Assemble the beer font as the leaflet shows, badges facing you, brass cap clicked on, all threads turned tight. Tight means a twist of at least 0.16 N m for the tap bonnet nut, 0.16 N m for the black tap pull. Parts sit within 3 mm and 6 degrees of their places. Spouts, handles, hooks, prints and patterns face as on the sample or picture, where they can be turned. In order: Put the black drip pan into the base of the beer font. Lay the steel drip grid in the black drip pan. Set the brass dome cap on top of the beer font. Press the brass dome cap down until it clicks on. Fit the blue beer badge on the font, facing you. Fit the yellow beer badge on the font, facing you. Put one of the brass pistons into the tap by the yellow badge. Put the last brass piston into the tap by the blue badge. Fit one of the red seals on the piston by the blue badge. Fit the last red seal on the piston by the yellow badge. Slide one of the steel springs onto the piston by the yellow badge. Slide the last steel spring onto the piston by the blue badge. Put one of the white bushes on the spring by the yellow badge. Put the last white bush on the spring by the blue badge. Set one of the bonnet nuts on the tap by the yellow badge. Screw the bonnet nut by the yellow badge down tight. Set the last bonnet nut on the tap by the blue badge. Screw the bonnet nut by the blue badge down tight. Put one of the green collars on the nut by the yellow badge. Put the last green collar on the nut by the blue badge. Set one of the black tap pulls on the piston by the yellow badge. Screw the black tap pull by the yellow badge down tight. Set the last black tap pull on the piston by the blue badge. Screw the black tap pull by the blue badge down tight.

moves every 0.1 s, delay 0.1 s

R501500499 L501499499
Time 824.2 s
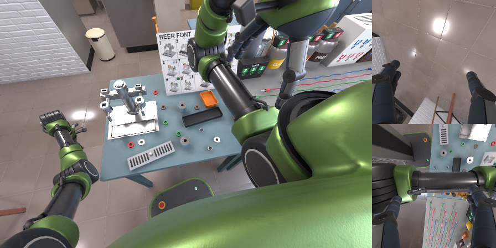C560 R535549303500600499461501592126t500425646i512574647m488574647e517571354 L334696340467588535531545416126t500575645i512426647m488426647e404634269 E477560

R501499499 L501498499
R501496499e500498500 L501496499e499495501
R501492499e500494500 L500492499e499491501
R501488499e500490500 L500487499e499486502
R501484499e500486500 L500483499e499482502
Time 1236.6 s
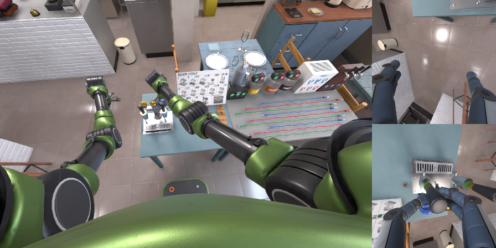C564 R463696382472596502404472506020t500480644i512517646m488518647e510616313 L375695385480588543504545411126t500575645i512426647m488426647e420633297 E494563

R502498496500572501500
R501498496499572501500
R500498496499572501500
R500498496499572501500
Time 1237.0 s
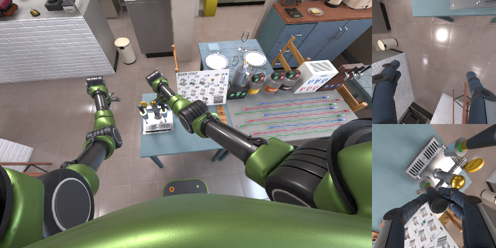C564 R462696382481596521435472571020t500480644i512517646m488518647e509615313 L375695385480588543504545411126t500575645i512426647m488426647e420633297 E494563

R500498497499572501500
R500498498500572501500
R500498498500572501500
R499498499500573501500
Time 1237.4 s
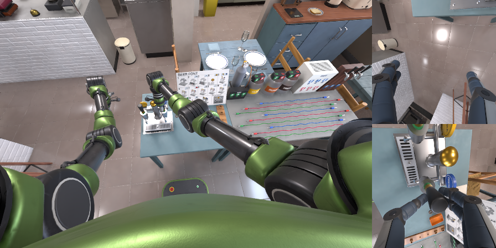C564 R462696382507596528522471593020t500480644i512517646m488518647e510615313 L375695385480588543504545411126t500575645i512426647m488426647e420633297 E494563

R500498499500573501500
R500498500500572501500
R500498500500572502500
R501498501500572502500
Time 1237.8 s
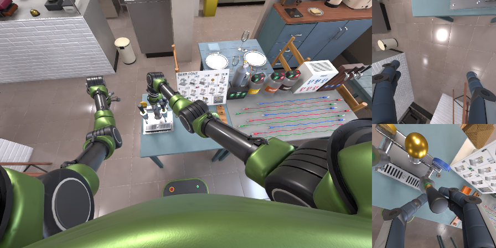C564 R462696382525596512586472542020t500480644i512517646m488518647e510616313 L375695385480588543504545411126t500575645i512426647m488426647e420633297 E494563

R501498501500572501500
R502498501500572501500
R502498501500570501500
R502498500501562501500
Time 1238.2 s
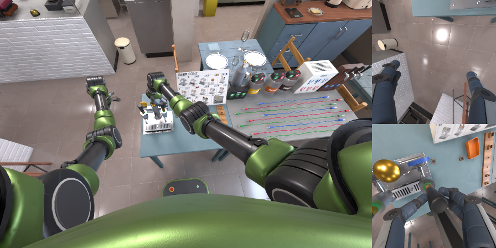C564 R462696382526596489588472462020t500480644i512517646m488518647e511618312 L375695385480588543504545411126t500575645i512426647m488426647e420633297 E494563

R502498500501550501500
R501498499501532500500
hold
hold
